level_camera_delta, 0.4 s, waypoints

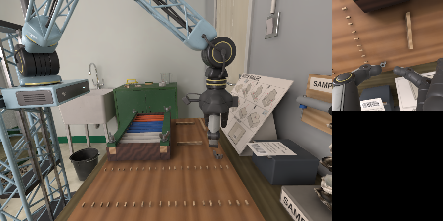R 147 257 524, -1 100 1, 31 -1 95, 28, tips 0 -27 158, 30 125 157, 0 24 160, -30 125 157. Camera 322, -1 27 96, 100 5 0

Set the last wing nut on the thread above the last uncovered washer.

R509503481499502499499t500500500i500500500m500499500r500500500
